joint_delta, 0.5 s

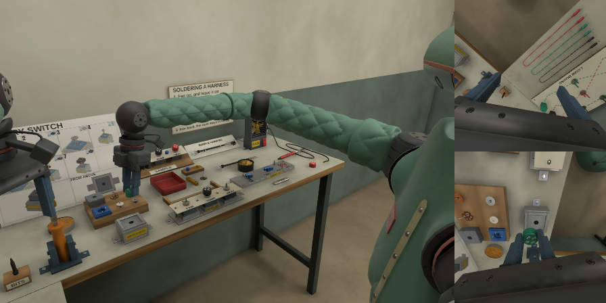R joints 97 34 -89 96 98 -84 -9, 820 -47 131, 6 17 -98, -95 32 0, 27. L joints 118 53 -101 102 108 -98 48, 753 314 262, 0 0 -100, 0 100 0, 110. Torso joints 508. Base. Camera 324 563 535, 30 -88 -37, -95 -31 -1

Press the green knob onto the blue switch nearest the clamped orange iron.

R537622484667481493834473 L500500500499500500499500 B500500500
